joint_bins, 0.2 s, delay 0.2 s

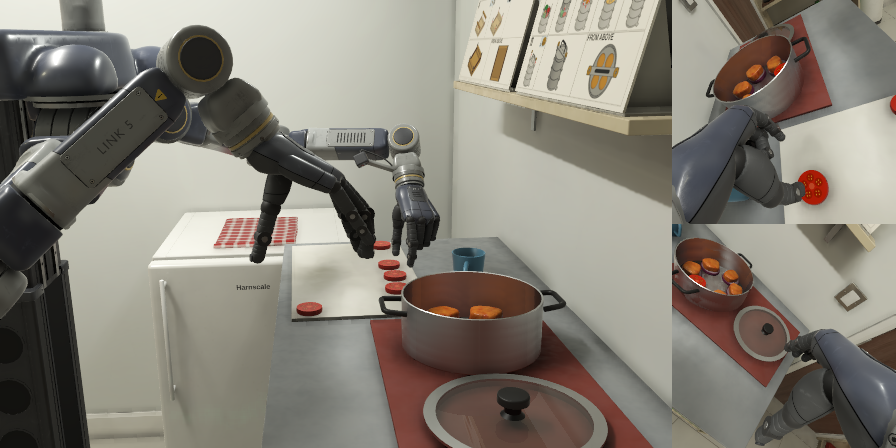R joints 94 76 -53 124 88 -92 14, 358 -332 272, 0 0 -100, 99 17 0, 96, tips 15 -12 123, 21 106 124, 4 106 125, -13 107 122, -28 104 102. L joints 44 72 -79 60 106 -81 -61, 541 209 92, -17 -4 -99, -25 97 0, 39, tips 15 -10 124, 15 -84 125, 6 -44 74, -10 -40 66, -21 -39 59. Torso joints 655. Base. Camera 358 -1072 490, 4 97 -25, 100 -5 -2

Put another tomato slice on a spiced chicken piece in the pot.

128 128 128 128 128 128 128 255 128 128 128 128 128 128 128 128 128 128 128 128 128 128 128 131 126 128 128 127 128 126 104 128 128 128 128 128 128 128 128 128 128 128 128 128 128 128 128 128 128 128
